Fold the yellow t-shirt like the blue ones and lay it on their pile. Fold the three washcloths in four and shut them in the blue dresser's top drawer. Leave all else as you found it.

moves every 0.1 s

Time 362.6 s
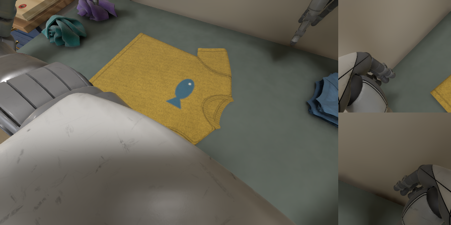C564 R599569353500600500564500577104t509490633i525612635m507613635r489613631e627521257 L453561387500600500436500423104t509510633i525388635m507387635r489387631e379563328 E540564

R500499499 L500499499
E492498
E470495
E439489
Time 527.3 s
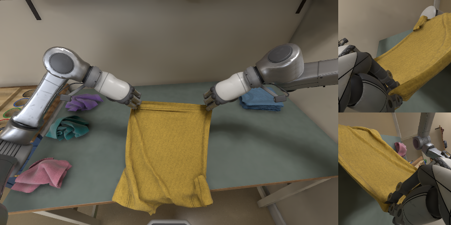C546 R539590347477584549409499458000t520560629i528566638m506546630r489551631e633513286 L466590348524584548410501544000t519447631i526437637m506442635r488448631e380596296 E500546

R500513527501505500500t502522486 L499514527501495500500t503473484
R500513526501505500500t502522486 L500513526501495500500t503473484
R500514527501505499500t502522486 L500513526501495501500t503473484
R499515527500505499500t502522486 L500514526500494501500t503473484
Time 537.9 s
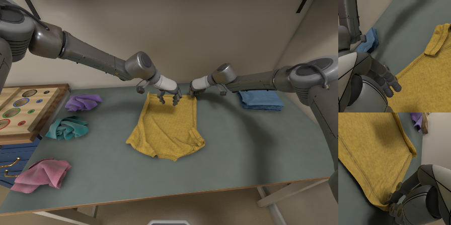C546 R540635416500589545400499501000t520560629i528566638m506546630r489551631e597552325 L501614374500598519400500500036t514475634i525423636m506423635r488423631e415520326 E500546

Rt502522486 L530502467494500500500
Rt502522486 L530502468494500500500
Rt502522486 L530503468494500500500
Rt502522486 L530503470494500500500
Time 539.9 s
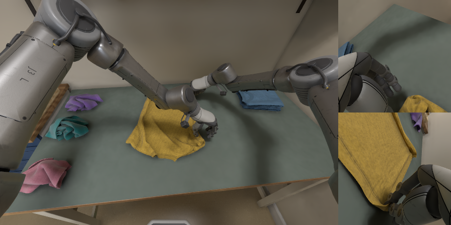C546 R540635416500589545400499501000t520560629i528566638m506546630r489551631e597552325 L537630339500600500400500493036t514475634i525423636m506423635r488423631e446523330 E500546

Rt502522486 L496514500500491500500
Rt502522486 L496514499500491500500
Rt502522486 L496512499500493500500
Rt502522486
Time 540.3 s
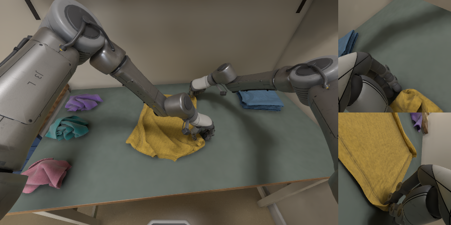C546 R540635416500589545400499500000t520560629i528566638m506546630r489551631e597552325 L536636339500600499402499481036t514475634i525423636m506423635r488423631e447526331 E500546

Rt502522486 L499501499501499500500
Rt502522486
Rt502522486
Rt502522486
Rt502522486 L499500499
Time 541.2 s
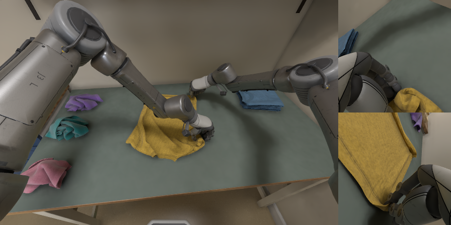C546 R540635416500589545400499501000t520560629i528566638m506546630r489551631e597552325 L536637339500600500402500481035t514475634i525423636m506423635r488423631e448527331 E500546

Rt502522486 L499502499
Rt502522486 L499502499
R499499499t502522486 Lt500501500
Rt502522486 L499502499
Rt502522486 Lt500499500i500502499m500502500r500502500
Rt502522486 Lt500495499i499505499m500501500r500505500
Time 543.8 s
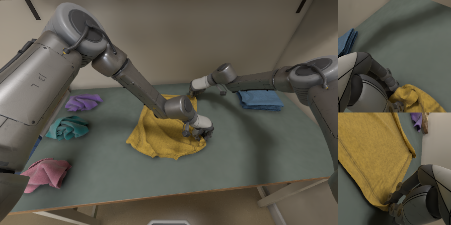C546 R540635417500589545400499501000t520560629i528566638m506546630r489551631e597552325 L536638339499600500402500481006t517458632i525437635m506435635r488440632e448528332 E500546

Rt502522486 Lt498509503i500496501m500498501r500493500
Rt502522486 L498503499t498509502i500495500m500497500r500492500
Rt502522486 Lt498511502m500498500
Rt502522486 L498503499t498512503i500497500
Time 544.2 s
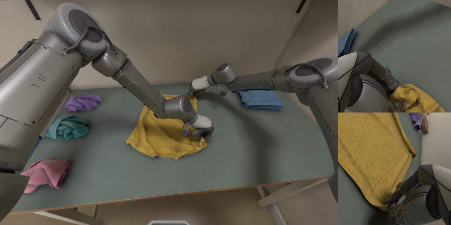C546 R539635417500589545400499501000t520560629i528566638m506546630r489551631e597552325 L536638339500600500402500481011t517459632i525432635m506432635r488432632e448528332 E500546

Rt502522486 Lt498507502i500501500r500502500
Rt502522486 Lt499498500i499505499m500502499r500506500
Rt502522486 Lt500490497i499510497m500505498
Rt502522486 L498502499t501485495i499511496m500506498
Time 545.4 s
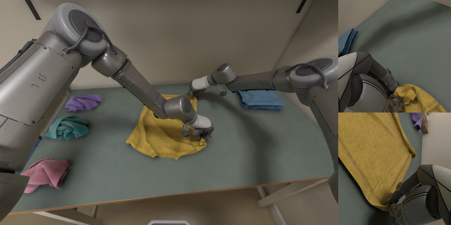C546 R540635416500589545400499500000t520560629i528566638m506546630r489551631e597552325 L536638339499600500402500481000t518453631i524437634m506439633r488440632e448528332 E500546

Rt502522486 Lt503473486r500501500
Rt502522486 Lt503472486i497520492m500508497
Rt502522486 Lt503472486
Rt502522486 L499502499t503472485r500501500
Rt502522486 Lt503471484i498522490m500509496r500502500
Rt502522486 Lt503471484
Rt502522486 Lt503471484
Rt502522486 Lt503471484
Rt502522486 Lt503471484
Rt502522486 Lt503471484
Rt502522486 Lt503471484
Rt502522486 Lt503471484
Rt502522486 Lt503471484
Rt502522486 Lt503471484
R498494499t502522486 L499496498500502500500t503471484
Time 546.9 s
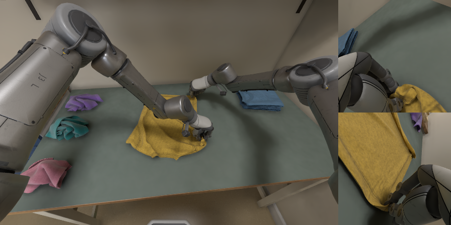C546 R540635417500589545400499500000t520560629i528566638m506546630r489551631e597552325 L536638340500600500402500481000t518453631i524437635m506439634r488442632e448528332 E500546

R496488498t502522486 L498488498500505500500t503471484
R495485498500500499500t502522486 L496483498500507499500t503471484
R493485498500501498500t502522486 L494482498500507498500t503471484
R491486498500501496500t502522486 L491482499500504496500t503471484
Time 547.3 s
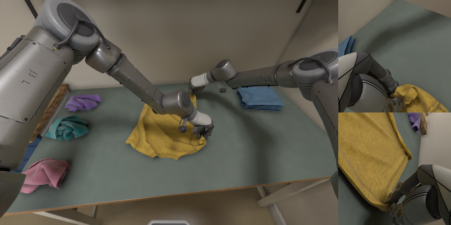C546 R538630416501589545400501501000t520560629i528566638m506546630r489551631e596547325 L534632339501600500401501489000t518452631i524437635m506439634r488442632e443525331 E500546

R489487499500500495500t502522486 L488484500500501494500t503471484
R488488500500500494500t502522486 L485486500500500493500t503471484
R486489500500500494500t502522486 L483489500501500492500t503471484
R485491499500500494500t502522486 L482491499501500492500t503471484
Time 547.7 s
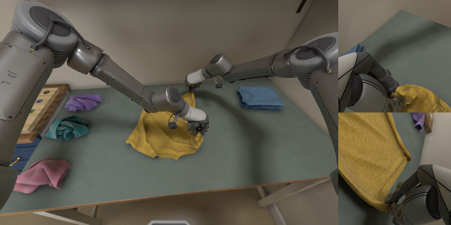C546 R533625416508589545400509501000t520560629i528566638m506546630r489551631e590539327 L529626339510599501401510490000t518452631i524437635m506439634r488442632e429528331 E500546

R484492499500500494500t502522486 L481493499501500492500t503471484
R483494500500500494500t502522486e472489507 L481495500500500491500t503471484
R482495500500500494500t502522486 L481497500500500491500t503471484
R482497500500500493500t502522486 L480499501501500491500t503471484
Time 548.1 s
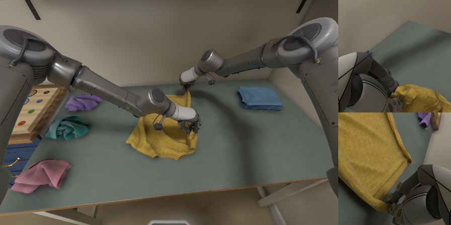C546 R527623417516588545401517501000t520560629i528566638m506546630r489551631e581533329 L522624340523597502403523490000t518452631i524437635m506439634r488442632e411539328 E500546

R482499500501500493500t502522486 L481500500501500491500t503471484
R482502499501500494500t502522486e474504506 L482503499500500492500t503471484
R482506499500500494500t502522486e475510505 L482507500500500492500t503471484
R483508500500500493500t502522486e475513504 L484509500501500492500t503471484
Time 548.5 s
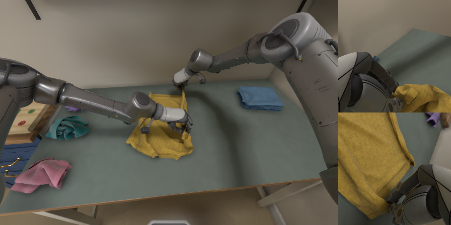C546 R520624417524586545404526501000t521560629i528566638m506546630r489551631e570532331 L515625340534594503407535491000t518452631i524437635m506439634r488442632e396554322 E500546

R483508500500500493500t502522486e474514504 L484509500501500492500t503471484
R484509499500500494500t502522486e477515503 L486509500501500493500t503472484i497523490
R486511499500500495500t502522486e479519503 L487511500501500494500t503472484
R488513499500500496500t502522486e481522503 L490512499500500495500t503472484
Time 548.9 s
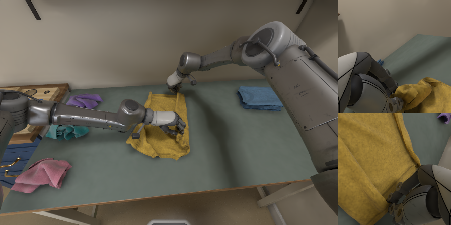C546 R513628418532583545406535501000t521560629i528565638m506546630r489551631e561536332 L509629341544590504411544492000t518452631i523436635m506440634r488442632e386570313 E500546

R490514499500500496500t502522486e482522502 L491512499500500495500t503471484
R493509499501500497500t502522486e488516501 L495508500t503471484
Rt502522486 L498503499t503471484
Rt502522486 Lt503471484
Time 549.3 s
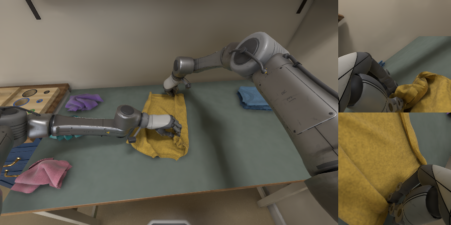C546 R510633418535582546408539501000t521560629i528565638m506546630r489551631e557541333 L507633341548588504413548492000t518452631i522436635m506440634r488443632e384578308 E500546

Rt502522486 Lt503471484
Rt502522486 Lt503471484
Rt502522486 Lt503471484
Rt502522486 Lt503471484
Rt502522486 L502500499t503471484
Rt502522486 Lt503471484
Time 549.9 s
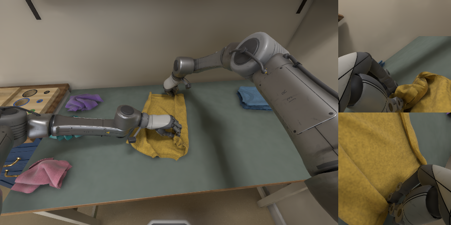C546 R510633418535582546408539501000t521560629i528565638m506546630r489551631e557541333 L507633341548588504413548492000t518452631i522436635m506440634r488443632e384578309 E500546

Rt502522486 Lt503471484
Rt502522486 Lt503471484
Rt502522486 Lt503471484
Rt502522486 L498499499t503471484
R499500499t502522486 L493498499t503471484
R498501499t502522486 L489498499t503471484
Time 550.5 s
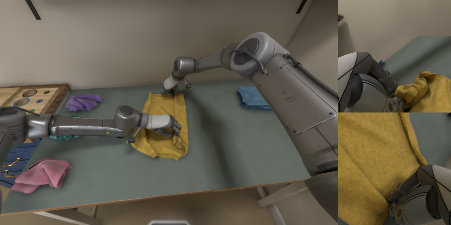C546 R510633418535582546408539501000t521560629i528565638m506546630r489551631e556541333 L505633341548588504413548492000t518452631i522436635m506440634r488442632e382578308 E500546

R497502498t502522486e497514501 L487498499t503471484
R498501498499500500500t502522486 L487499499t503471484
R499501499t502522486 L487499499t503471484
R498499499t502522486 L489498499t503471484
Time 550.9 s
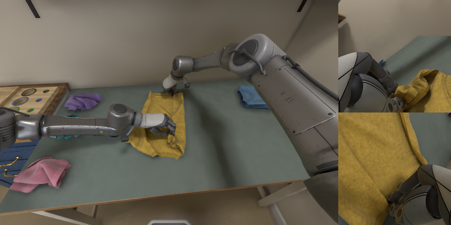C546 R509632418535582545408539500000t521560629i528565638m506546630r489551631e556542333 L500631341548588504413548492000t518452631i522436635m506440634r488442632e378576305 E500546

Rt502522486 L494499499t503471484
Rt502522486 L499499499t503471484
Rt502522486 Lt503471484
Rt502522486 Lt503471484
Rt502522486 Lt503471484
R501499499t502521487 Lt503472484
Rt501514491i493474489m500502501r500502500 Lt502478489i500519492m500506497r500499500
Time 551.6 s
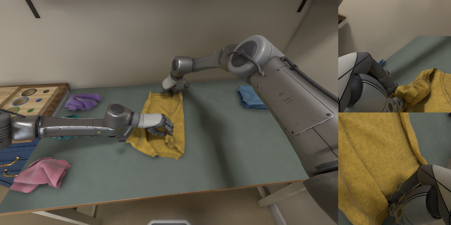C546 R508633418535582545408539500000t521560629i528565638m506546630r489551631e556543333 L498631341548588504413548492000t518452631i523436635m506440634r488442632e377575304 E500546

Rt498496500i495486494m501511503r500508500 Lt500494498i501509497m500501500r500495500
Rt496480505i497497498m501513504r500509500 Lt498509502i501501499m500496501r500493500
R501499498t496477506i497500498r500508500 Lt498512503i500498500m500496501r500494500
Rt496478505m500511503r500508500 Lt498513503i500498500m500496501
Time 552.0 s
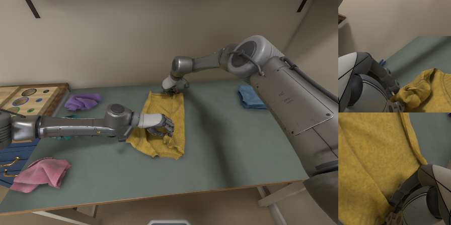C546 R508633418535582545408539500005t517540634i525563635m506559634r489561631e556543333 L498631341548588504413548491009t517461634i525436635m506436635r488436632e377575304 E500546

Rt498488502 Lt499507502
Rt500498500 Lt500502500
Lr500499500
Rt500500499i500504500m500504500r500503500 Lt500503500i500496501m500496500r500495500
Rt500497500i500505500m500505500r500505500 Li500495500
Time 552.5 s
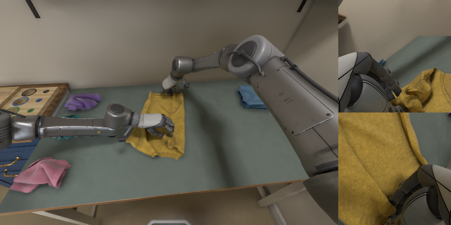C546 R508633418535582545408539500015t516535634i525566635m506566635r489566631e556543333 L498631341548588504413548491015t516465634i525434635m506433636r488433632e377575304 E500546

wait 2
Rt500499500
hold
Rt500497500i500503500m500503500r500503500 Lt500503500i500497501m500497500r500497500
hold
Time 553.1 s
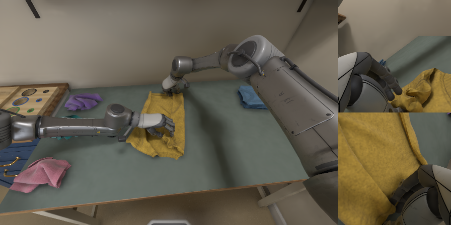C546 R508633418535582545408539500023t515531634i525570635m506570635r489571631e556543333 L498631341548588504413548491023t515469635i525429635m506430635r488429632e377575304 E500546

Rr500502500 Li500498500
hold
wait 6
R502499498
hold
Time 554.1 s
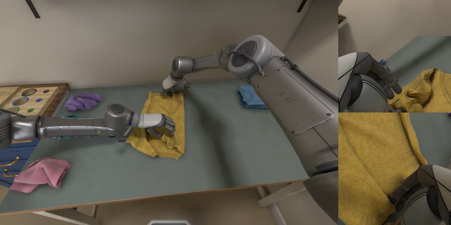C546 R509633418535582545408539500028t515529634i525573635m506573635r489573631e556543333 L498631341548588504413548491027t515471635i525427635m506428636r488427632e377575304 E500546

hold
hold
R493484491t500499500i500501500m500501500r500501500e501491499 L492483498t500502500i500499500m500499500r500499500
R487469483e505478498 L484467498t500501500
R494461478498501504500t500498500i500502500m500502500r500502500 L477464501501502504500t500502500i500498500m500498500r500498500
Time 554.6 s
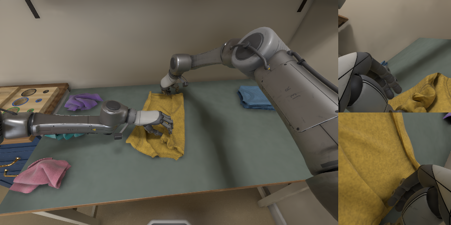C546 R505627414535582545408539500029t515528634i525573635m506573635r489574631e557537332 L494625340548588504413548491029t515472635i525427635m506427636r488426632e374570302 E500546

R506466477495502508500i500501500m500501500r500501500 L474471507500504508500t500501500i500499500m500499500r500499500
R519470478493503510500t500497500i500502500m500502500r500502500 L472475518499505510500t500503500i500498500m500498500r500497500
R527476476491503511500t500499500i500501500m500501500r500501500 L470479525499506511500t500501500i500499500m500499500r500499499
R526481473491502511500t500498500i500502500m500502500r500502500 L470484528501505512500t500502500i500498500m500498500r500498499
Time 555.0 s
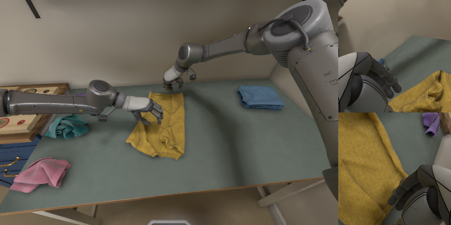C546 R511614405525590537404527501033t515526634i525575635m506575635r489576631e573526330 L482614347537593502407537498033t515474635i525425635m506425636r488424632e372551303 E500546

R521487470491502510500i500501500r500501500 L472489529502503511500r500499500
R516491465492501509500t500498500i500502500m500502500r500502500 L473492532503501509500
R514494460492501508500i500501500m500501500r500501500 L474494536505500508500
R511496456492501508500t500498500i500501500m500501500r500501500 L477496539506499508500
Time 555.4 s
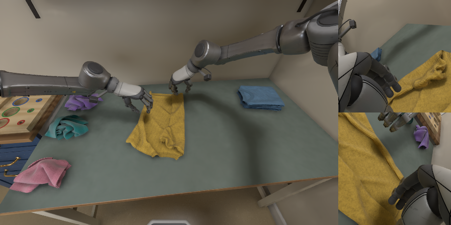C546 R517610390513595526401514500037t514525634i525577635m506577635r489578632e590522324 L469611361524597505403524501035t514475634i525424635m506424636r488423631e374542305 E500546

R510497453492501508500i500501500m500501500r500501500 L481496541506498508500
R508498454492501507500 L487496541506498508500
R504499455492501507500i500501500m500501500 L492497540507499507500
R498500458492501506500 L498498539506499506500
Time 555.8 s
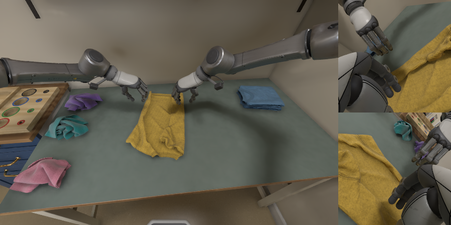C546 R519609371503599516400503501039t514523634i525578635m506578635r489579632e603521318 L462610380514598514401514501035t514475635i525423635m506424636r488423632e380539311 E500546

R493501461493502503500 L503501537504499506500
R483502464494503501500 L507504538503499505500
R475503465495503501500 L509507538503500504500
R467504467496503501500 L509510538503500503500
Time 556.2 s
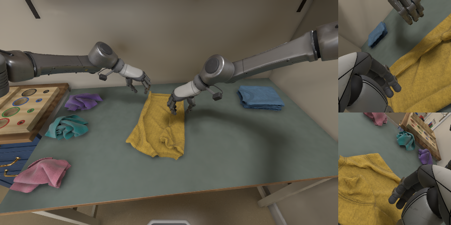C546 R512611355501600508400500504039t514523634i525578635m506579635r489579632e602517317 L464611396507598518400507501035t514475635i525423635m506424636r488423632e392542320 E500546

R462505469496503500500 L509512536503500503500
R459506473496503500500 L509513532502499504500
R458507477496503501500 L509512527502499504500
R460507482497503501500 L508509520503500503500
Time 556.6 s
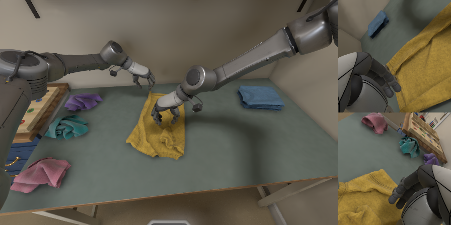C546 R495613343500600502400500509039t514523634i525578635m506579635r489579632e587512322 L467617411502598520400502501035t514475635i525423635m506424636r488423632e408549327 E500546

R462508487498503500500 L506507512
R462509490 L504506507
R461510491500501501500 L503506505
R459512493500502501500 L504505505
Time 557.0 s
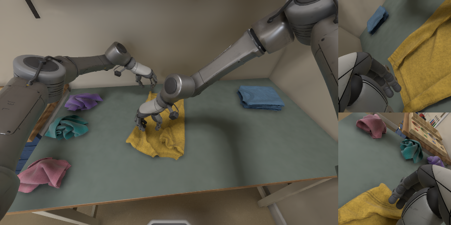C546 R478618339501600500401501512039t514523634i525578635m506579635r489579632e569513326 L469620416501598522400501501035t514475635i525423635m506424636r488423632e415553330 E500546

R458513496 L503504504
R457514499501502501500 L503503501
R460513501501502501500 L502502500
R475508500 L502501499
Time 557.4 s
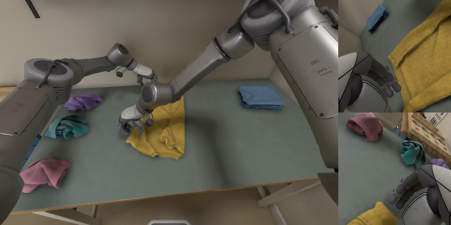C546 R460624339501600500401501515039t514523634i525578635m506579635r489579632e550517328 L470622417501598522400501501035t514475635i525423635m506424636r488423632e418556330 E500546

R492502499
hold
R502498499
hold
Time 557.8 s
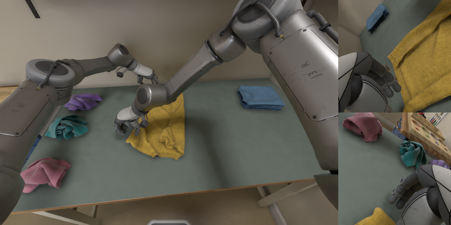C546 R458625339500600500401500515039t514523634i525578635m506579635r489579632e548518328 L470622418501598522400501501035t514475635i525423635m506424636r488423632e418556330 E500546

hold
R500499500
L500498497
hold
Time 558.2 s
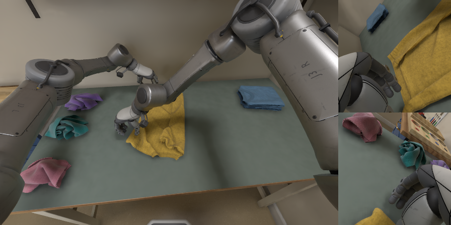C546 R458625339500600500401500515039t514523634i525578635m506579635r489579632e548518328 L470622417501598522400501501035t514475635i525423635m506424636r488423632e418556330 E500546

hold
L501499498500500501500
hold
R501502499t500503500i500499500m500499500r500498500 L500502497500500498500
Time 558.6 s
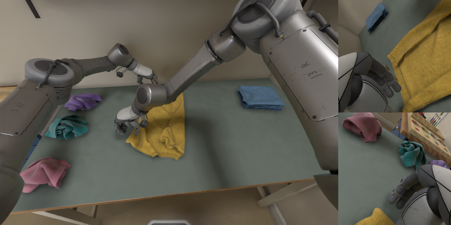C546 R458625339500600500401500515039t514523634i525578635m506579635r489579632e548518328 L470622417500598522400500501035t514475635i525423635m506424636r488423632e418556330 E500546

R501506498t501507499i500496500m500498500 L498506497500500494500
R500510498t500502500i500499500m500499500r500499500 L497511498500499491500
R500511498t500499500m500499500 L497512498500499490500
R501511497500501500500i500501500 L497512497500500490500
